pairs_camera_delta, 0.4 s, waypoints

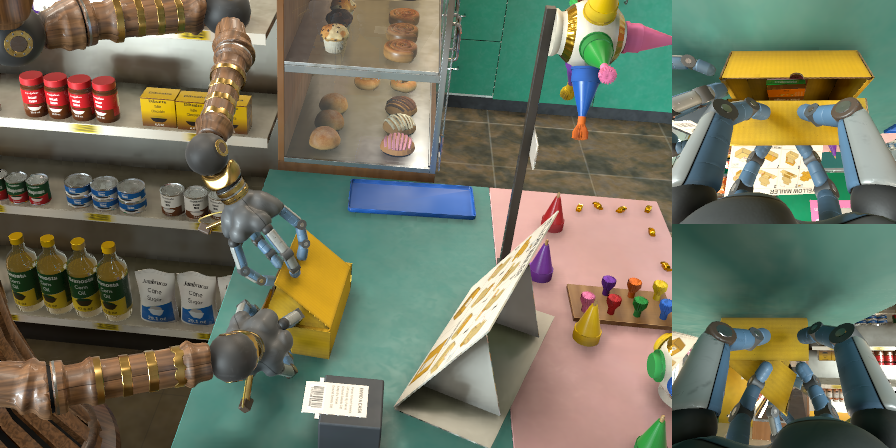R -125 219 1586, 16 1 99, -59 -80 10, 60, tips 0 -40 179, 39 0 179, 0 40 179, -40 0 179. L -104 85 1642, 50 77 39, -45 -16 88, 60, tips 0 40 179, 40 0 178, 1 -40 179, -39 0 179. Base. Camera 1140, 3 -83 -56

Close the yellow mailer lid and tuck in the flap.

R: position x=-1 y=+6 z=+5 rotation rx=-1.1 ry=-0.4 rz=+0.4 grip=-15 thumb thumb_x=+0 thumb_y=+1 thumb_z=+0 index index_x=+0 index_y=+0 index_z=+0 middle middle_x=+8 middle_y=-6 middle_z=-2 ring ring_x=+2 ring_y=-8 ring_z=+0 | L: position x=-18 y=+24 z=+19 rotation rx=-1.9 ry=+4.4 rz=-6.8 grip=-4 thumb thumb_x=+0 thumb_y=+0 thumb_z=+0 index index_x=-2 index_y=-1 index_z=-1 middle middle_x=+1 middle_y=+4 middle_z=-1 ring ring_x=+1 ring_y=+1 ring_z=+0 | base forward=+0 left=+0 turn_left=+0.0
